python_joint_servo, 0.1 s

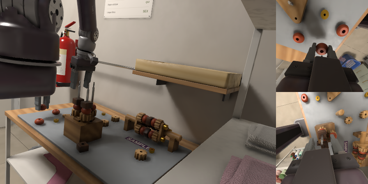R joints -35 23 30 98 15 26 -68, 367 59 246, 0 14 -99, 100 0 0, 55. L joints 27 31 62 80 -1 7 -101, 337 329 73, 0 0 -100, -97 -25 0, 40. Torso joints 866. Base. Camera -109 -621 405, 78 59 -19, 62 -77 14
right.servo_j([-0.615, 0.394, 0.515, 1.713, 0.265, 0.447, -1.195])
right.gripper.move(0.055)
left.servo_j([0.465, 0.540, 1.086, 1.388, -0.015, 0.124, -1.764])
left.gripper.move(0.040)
torso.move(0.866)
base.move(0.000, 0.000, 0.000)

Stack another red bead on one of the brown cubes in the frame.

right.servo_j([-0.623, 0.280, 0.478, 1.785, 0.224, 0.524, -1.129])
left.servo_j([0.363, 0.333, 1.067, 1.553, -0.006, 0.190, -1.672])
left.gripper.move(0.037)
